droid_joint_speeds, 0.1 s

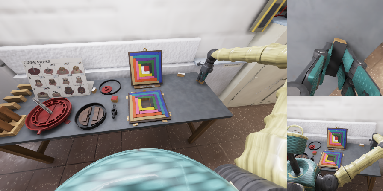R joints 120 54 31 72 -61 -64 -18, 812 -641 757, 1 0 -100, 37 -93 0, 21. Torso joints 498. Base. Camera 130 -12 1346, 68 -9 -73, -13 -99 0

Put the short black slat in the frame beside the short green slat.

[0.37, 0.07, -0.03, 0.45, -0.12, -0.08, -0.03, 0.88, -0.003, 0.000, 0.000, 0.00]
